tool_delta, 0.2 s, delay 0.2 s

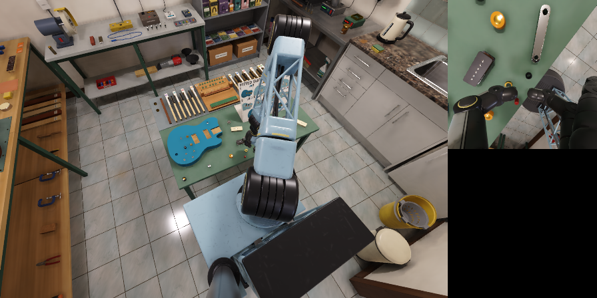R 195 1064 608, 2 100 -3, 80 -3 -60, 17, tips 0 -21 158, 30 122 159, 0 19 160, -30 125 157. Camera 1118, 0 87 49, 100 0 0

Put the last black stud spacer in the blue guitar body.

R514517534500499517500t500500500i500503497m500500500r500500500
